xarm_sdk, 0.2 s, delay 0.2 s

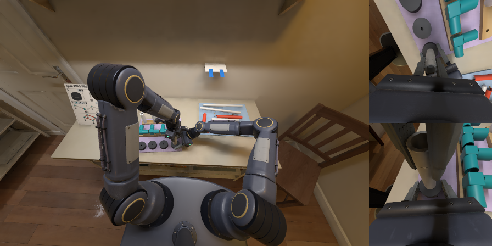R 409 111 29, -24 73 -64, 95 31 0, 57. L 408 112 110, 0 0 -100, 96 -28 0, 26. Base. Camera 46 8 780, 58 7 -81, 11 -99 0
right.set_servo_cartesian([408.7, 111.2, 28.8, -179.7, -50.2, 108.1])
right.set_gripper_position(439)
left.set_servo_cartesian([408.4, 112.0, 110.5, 179.8, 0.1, 73.6])
left.set_gripper_position(203)
base.move(0.0, 0.0, 0.0)

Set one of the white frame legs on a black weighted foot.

right.set_servo_cartesian([408.1, 111.2, 28.2, -179.6, -50.2, 108.1])
right.set_gripper_position(362)
left.set_servo_cartesian([408.3, 111.8, 105.5, 179.8, 0.2, 73.6])
left.set_gripper_position(139)
